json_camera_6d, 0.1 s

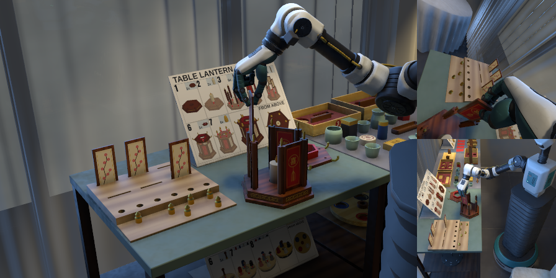R 108 -99 1220, 4 93 37, -100 4 1, 2, tips 15 37 124, 24 54 125, 7 55 125, -10 41 61, -21 40 55. Base. Camera 611, -5 -93 -36
{"arm": {"position": [0.108, -0.099, 1.220], "rotation": [0.007, 0.367, -0.930, -0.999, 0.040, 0.008], "gripper": 0.002, "thumb": [0.015, 0.037, 0.124], "index": [0.024, 0.054, 0.125], "middle": [0.007, 0.055, 0.125], "ring": [-0.010, 0.041, 0.061], "little": [-0.021, 0.040, 0.055]}, "base": [0.000, 0.000, 0.000]}

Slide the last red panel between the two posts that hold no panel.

{"arm": {"position": [0.110, -0.065, 1.232], "rotation": [0.007, 0.367, -0.930, -0.999, 0.040, 0.008], "gripper": 0.000, "thumb": [0.016, 0.042, 0.123], "index": [0.024, 0.051, 0.125], "middle": [0.006, 0.052, 0.125], "ring": [-0.010, 0.041, 0.061], "little": [-0.021, 0.040, 0.055]}, "base": [0.000, 0.000, 0.000]}
